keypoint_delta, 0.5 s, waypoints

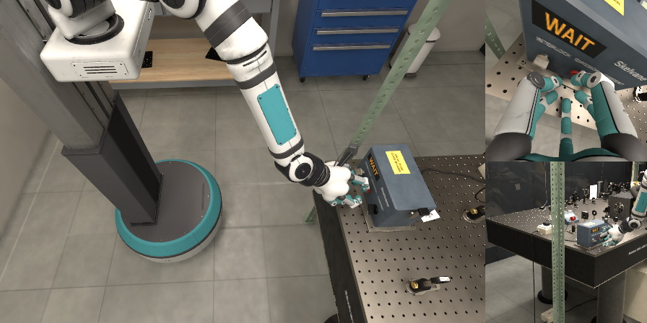R 311 672 336, 77 63 4, -24 34 -91, 31, tips 0 -24 147, 25 -8 148, 14 19 147, -13 19 146, -22 -7 147. Camera 1614, 0 84 54, 100 0 0

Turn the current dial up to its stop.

R482495482492509509527465491t500500500i498501499m500500500r500500500l500500500
